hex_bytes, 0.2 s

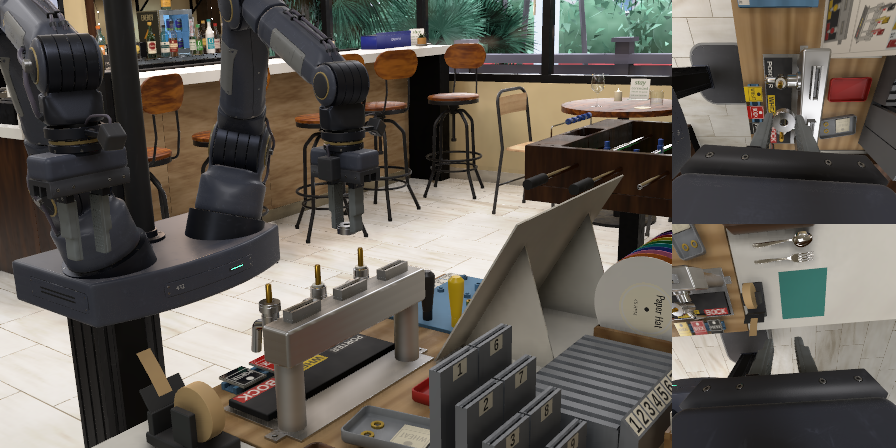R -319 268 965, 0 100 0, -64 0 -77, 30. L 3 331 1271, 0 100 1, 71 0 -71, 31. Base. Camera 579, -1 25 97, 100 4 0

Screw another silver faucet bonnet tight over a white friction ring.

800800800800800800BB25EA7E882C7EE7E336AFFF800800800
